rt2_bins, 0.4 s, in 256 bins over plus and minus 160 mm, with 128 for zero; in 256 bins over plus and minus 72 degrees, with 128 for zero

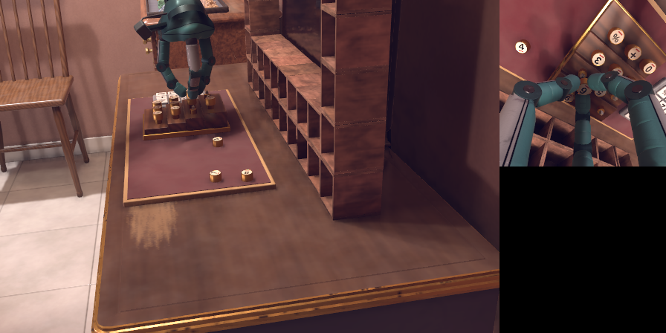R 354 -244 847, 0 0 -100, 69 72 0, 11, tips 0 -12 152, 13 8 151, -12 7 151. Base. Camera -482 -825 1143, 80 45 -41, 47 -88 -5

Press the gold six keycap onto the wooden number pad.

0 128 127 113 128 128 129 220 128 130 126 125 126 124 131 126 125 128 128 128
